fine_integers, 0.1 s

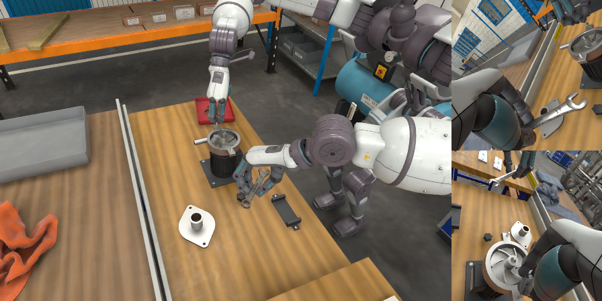R 785 -50 922, 0 -2 -100, 57 82 -1, 3, tips 21 45 152, 30 67 154, 5 70 154. L 817 300 943, 21 3 -98, -70 70 -13, 10, tips 21 -43 153, 29 -73 154, 6 -74 154. Base. Camera 1072 723 1528, -27 -68 -68, -93 36 2
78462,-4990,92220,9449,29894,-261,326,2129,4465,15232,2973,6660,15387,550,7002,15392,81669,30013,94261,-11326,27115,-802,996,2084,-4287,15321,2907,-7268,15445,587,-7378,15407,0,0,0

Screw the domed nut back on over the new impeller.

78635,-1883,92405,5406,31014,-284,0,2287,5771,14799,2922,5778,15026,602,6481,15171,81745,30012,94236,-11329,27129,-812,0,2309,-6000,14760,2954,-6048,14994,611,-6887,15215,7,2,0
